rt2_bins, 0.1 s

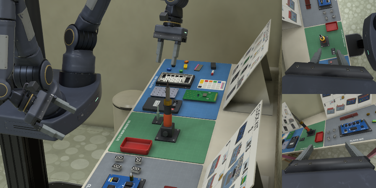R 251 -353 959, 82 22 -53, 9 -96 -27, 110. L 488 -13 1063, -7 -39 -92, -97 24 -3, 50. Base. Camera 881 -1523 1675, -28 86 -43, 95 30 -2

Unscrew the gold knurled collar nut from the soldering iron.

0 128 128 128 128 128 128 0 131 118 127 142 124 123 139 128 128 128
